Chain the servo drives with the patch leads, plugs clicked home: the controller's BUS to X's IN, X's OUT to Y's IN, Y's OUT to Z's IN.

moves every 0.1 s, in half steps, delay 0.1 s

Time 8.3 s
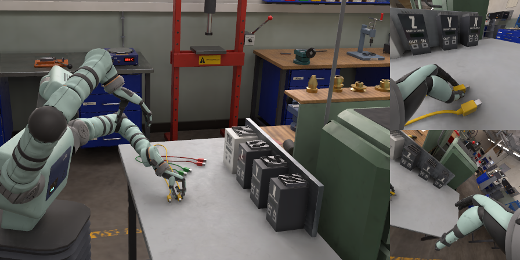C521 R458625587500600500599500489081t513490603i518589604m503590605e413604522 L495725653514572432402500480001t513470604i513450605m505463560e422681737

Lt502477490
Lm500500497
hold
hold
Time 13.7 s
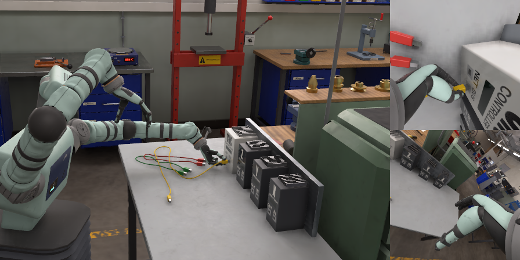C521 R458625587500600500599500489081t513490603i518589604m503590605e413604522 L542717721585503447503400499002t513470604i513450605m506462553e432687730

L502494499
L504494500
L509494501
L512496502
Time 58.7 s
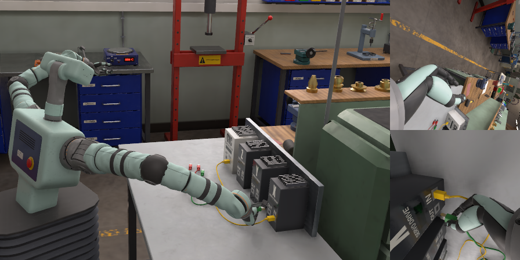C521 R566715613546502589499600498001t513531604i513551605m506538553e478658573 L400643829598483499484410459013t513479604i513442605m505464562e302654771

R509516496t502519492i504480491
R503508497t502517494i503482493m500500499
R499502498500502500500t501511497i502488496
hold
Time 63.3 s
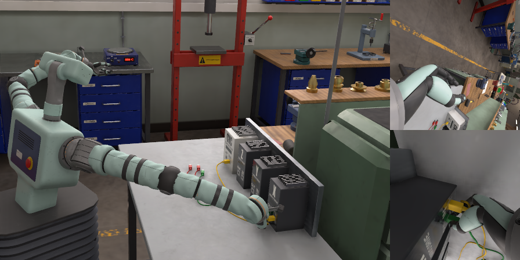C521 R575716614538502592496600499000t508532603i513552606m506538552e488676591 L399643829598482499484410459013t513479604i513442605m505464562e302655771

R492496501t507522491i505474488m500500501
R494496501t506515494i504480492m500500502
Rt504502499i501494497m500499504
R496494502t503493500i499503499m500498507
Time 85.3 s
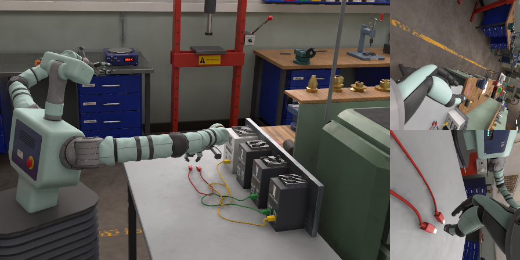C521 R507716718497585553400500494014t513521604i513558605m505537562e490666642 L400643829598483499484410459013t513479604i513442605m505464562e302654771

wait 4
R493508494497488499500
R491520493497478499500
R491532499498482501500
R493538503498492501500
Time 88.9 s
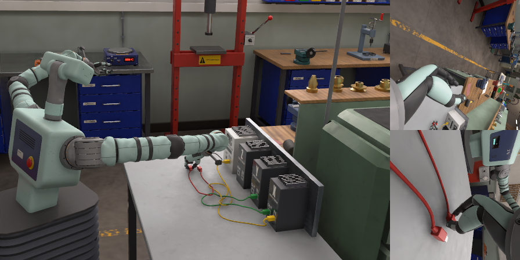C521 R505725719490586550402499482002t512530604i513550605m506538553e486671650 L400643829598483499484410459013t513479604i513442605m505464562e302654771

R501470491
R502462484504514494500
R505458476508530488500
R510452463512540482500e530458385
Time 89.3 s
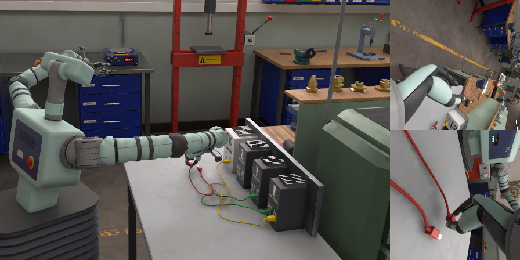C521 R507718717501585553400505493002t512530604i513550605m506538553e491666638 L400643829598483499484410459013t513479604i513442605m505464562e302654771

R516450450511546476500e518450377
R525450437511548469500
R532452428509546464500
R537462419500542459500
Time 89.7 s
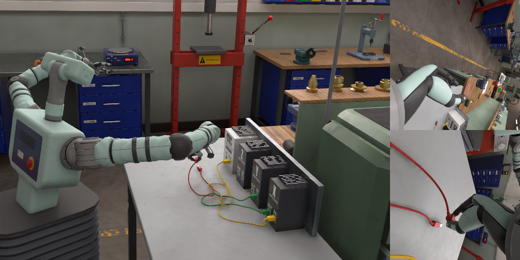C521 R514708704540576552408528529002t512530604i513550605m506538553e492654610 L400643829598483499484410459013t513479604i513442605m505464562e302654771

R543470417493540457500
R545478416488536457500
R547488415480534458500
R551496415472536460500
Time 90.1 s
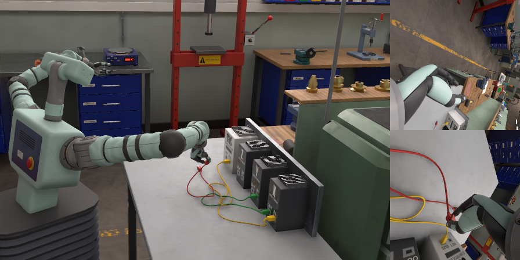C521 R526703682577558525438562548002t512530604i513550605m506538553e486645595 L400643829598483499484410459013t513479604i513442605m505464562e302654771

R552500417468536461500t504522491
R550506424464538465500
R548512430460540467500e509490535
R544518440459542470500
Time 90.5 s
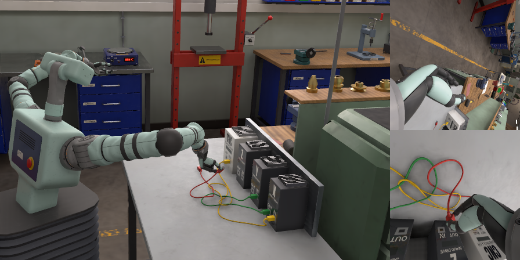C521 R536704667591541493466584543002t513530604i513550605m506538553e486643596 L400643829598483499484410459013t513479604i513442605m505464562e302654771

R541520448459544474500
R536522457458546479500
R533524464460546482500
R526524474466542486500
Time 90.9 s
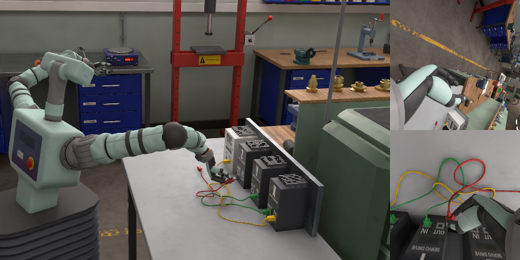C521 R546709655586515451494598519002t514530604i513550605m506538553e489644612 L400643829598483499484410459013t513479604i513442605m505464562e302654771

R518520481471536488500
R514516487477530492500
R511514491484524494500
R509520492492514497500
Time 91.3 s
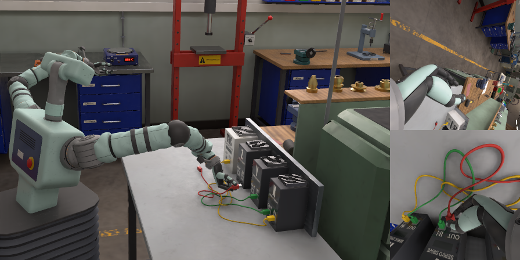C521 R548713652575502434502600506002t514530604i513550605m506538553e491649626 L400643829598483499484410459013t513479604i513442605m505464562e302654771

R511524491497506499500
R510518493
R505510496
hold
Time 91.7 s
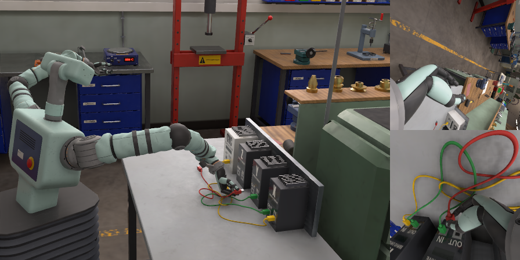C521 R551717651573501432503600505002t514530604i513550605m506538553e491653628 L400643829598483499484410459013t513479604i513442605m505464562e302654771

Rt502523490i505477489
hold
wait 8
R502498499
hold
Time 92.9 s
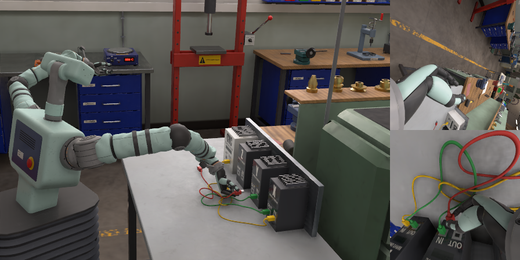C521 R551717652573501432502600505002t514530604i513550605m506538553e491653628 L400643829598483499484410459013t513479604i513442605m505464562e302654771

hold
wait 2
R507496501498500501500
R517498504497498503500
R521498504497498503500
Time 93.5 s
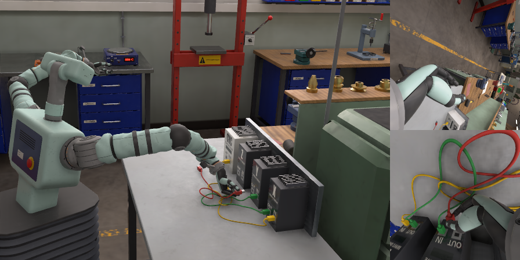C521 R553717652574501432501600503002t514530604i513550605m506538553e491654630 L400643829598483499484410459013t513479604i513442605m505464562e302654771

R521498504497498503500
R519498505497498503500
R519496505
R514496503498498501500
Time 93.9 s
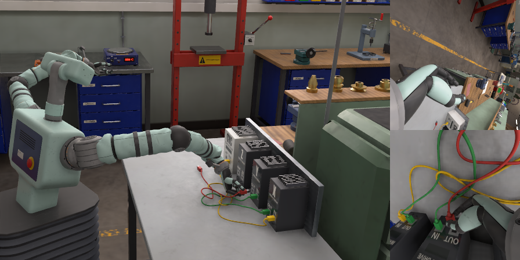C521 R557717654574502433499600501002t514530604i513550605m506538553e491656633 L400643829598483499484410459013t513479604i513442605m505464562e302654771

R511498500
R509498501
R509498501
hold
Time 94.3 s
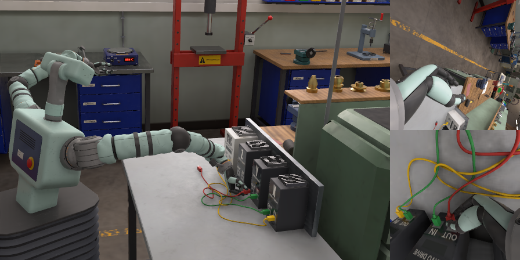C521 R560717655574501433499600501002t514530604i513550605m506538553e491658635 L400643829598483499484410459013t513479604i513442605m505464562e302654771

hold
hold
hold
R504494498
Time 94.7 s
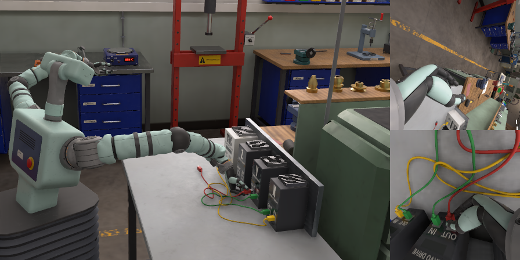C521 R560717655575501433499600501002t514530604i513550605m506538553e491658635 L400643829598483499484410459013t513479604i513442605m505464562e302654771

R506494498
R510494498
R511496500
R512496502
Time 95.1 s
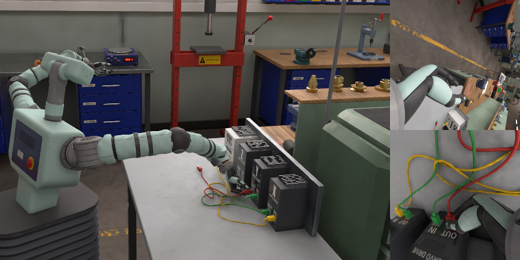C521 R561717655574502433498600500002t514530604i513550605m506538553e491659635 L400643829598483499484410459013t513479604i513442605m505464562e302654771

R516494502
R518496501
R516496502
R513496499
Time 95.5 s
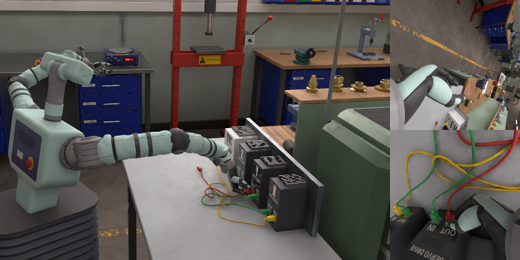C521 R563717655574502433498600501002t516530604i513550605m506538553e491661637 L399643829598482499484410459013t513479604i513442605m505464562e302654771

Rt498522490
hold
hold
R503496497
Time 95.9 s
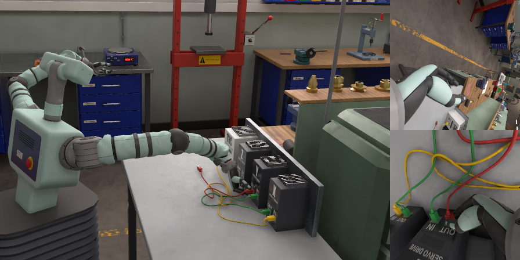C521 R563717656574502433498600500001t517530604i513550605m506538553e491661638 L399643829598482499484410459013t513479604i513442605m505464562e302654771

R498496494t497517494i503482493
Rt499506498i501493498
R500496496t501500500i500501500
Rt501499500i500501500
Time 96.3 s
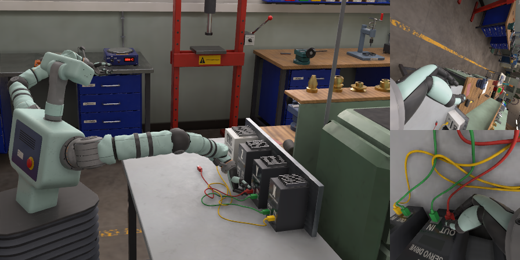C521 R563717655575501434498600500003t516529604i513552605m506538553e491660636 L400643829598483499484410459013t513479604i513442605m505464562e302654771

Rt501498500i500501500
Rt500498500i500501500
Rt500497500i500503500
Ri500503499
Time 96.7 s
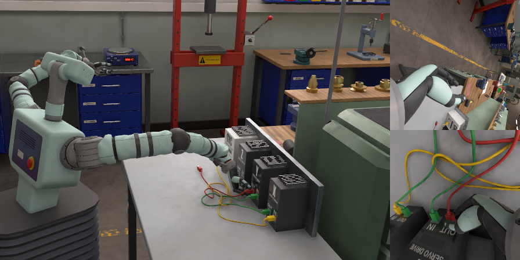C521 R563717655575501434499600501008t517526604i513555606m506538553e491660636 L400643829598483499484410459013t513479604i513442605m505464562e302654771

Rt500497500i500501500m500500501
Rt498498500m500499505
Rt497498500m500498506
Rm500499506
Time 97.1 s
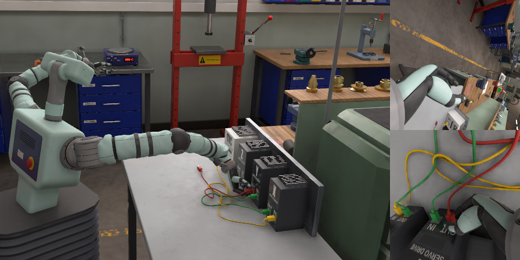C521 R563717655575501434499600501009t515524604i513555606m506536558e491660636 L400643829598483499484410459013t513479604i513442605m505464562e302654771

Rt498499500m500501503
Rm500501503
hold
R496496500t499497500i500502500
R484496509m499500501
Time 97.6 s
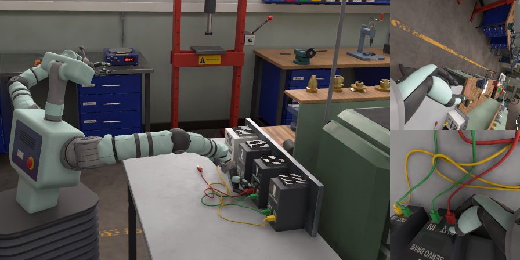C521 R563717655575501434499600501010t513523604i513555606m506537561e491660636 L400643829598483499484410459013t513479604i513442605m505464562e302654771

R472492521i500502500
R459480531
R448466535
R446444527500502500500
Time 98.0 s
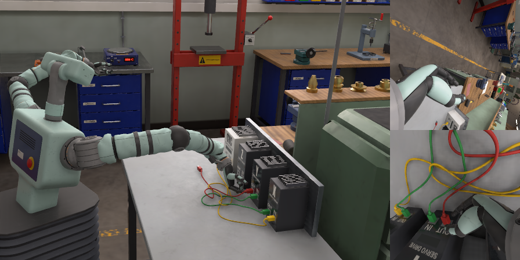C521 R554713662575501434499600501014t513521604i513557606m505537562e490655638 L400643829598483499484410459013t513479604i513442605m505464562e302654771

R454428515
R466430506
R478444499
R489468494
